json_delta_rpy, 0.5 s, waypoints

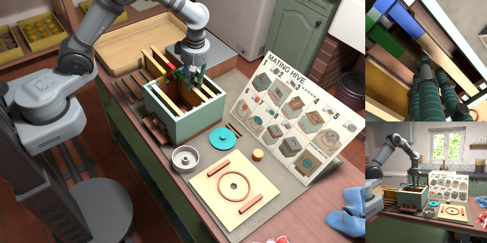R 564 -115 173, 0 0 -100, 100 4 0, 27. Camera 85 -747 942, 35 52 -78, 83 -56 0

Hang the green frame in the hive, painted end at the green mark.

{"arm": {"position": {"x": -0.4, "y": -0.1, "z": -2.7}, "rotation": {"roll": -0.1, "pitch": 0.0, "yaw": -0.5}, "grip": 0.33}}
